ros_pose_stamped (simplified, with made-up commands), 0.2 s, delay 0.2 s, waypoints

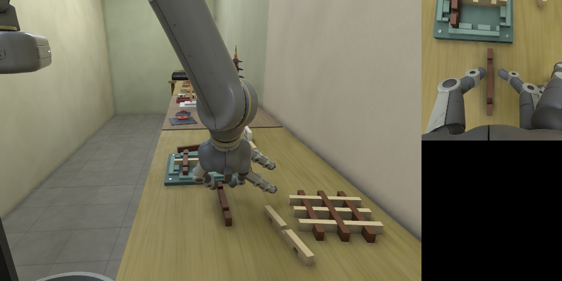R 535 -210 58, 23 51 -83, 94 -32 6, 26, tips 0 -25 176, 30 125 157, 0 24 178, -30 116 165. Camera 275 -767 378, 36 88 -32, 93 -38 0
pose: {position: {x: 0.5348, y: -0.2102, z: 0.0578}, orientation: {x: -0.773, y: -0.563, z: -0.254, w: 0.148}}
gripper: {position: 0.0256}
thumb: {thumb_x: 0.0000, thumb_y: -0.0253, thumb_z: 0.1759}
index: {index_x: 0.0303, index_y: 0.1246, index_z: 0.1570}
middle: {middle_x: 0.0000, middle_y: 0.0236, middle_z: 0.1781}
ring: {ring_x: -0.0303, ring_y: 0.1157, ring_z: 0.1646}

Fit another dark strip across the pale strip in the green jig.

pose: {position: {x: 0.5348, y: -0.2102, z: 0.0398}, orientation: {x: -0.772, y: -0.564, z: -0.251, w: 0.149}}
thumb: {thumb_x: 0.0000, thumb_y: -0.0258, thumb_z: 0.1760}
index: {index_x: 0.0303, index_y: 0.1237, index_z: 0.1575}
middle: {middle_x: 0.0000, middle_y: 0.0233, middle_z: 0.1778}
ring: {ring_x: -0.0303, ring_y: 0.1216, ring_z: 0.1593}
